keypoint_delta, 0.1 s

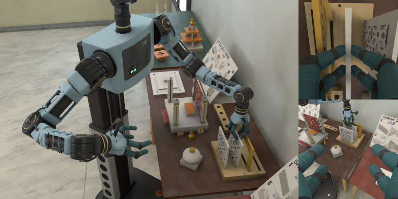R -57 733 714, 73 43 53, 59 0 -81, 70, tips 19 -43 131, 19 43 131, -19 43 131, -19 -43 131. L 404 1044 1033, -2 98 -18, -99 -4 -9, 1, tips 19 9 130, 19 -9 130, -19 -8 131, -19 9 131. Base. Camera 1198, -2 62 79, 100 3 0

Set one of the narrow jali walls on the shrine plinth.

R500500500t500500500i500500500m500501500r500500500 L501481500504499501495499500t500480489i500530480m500532478r500469479 B500500500
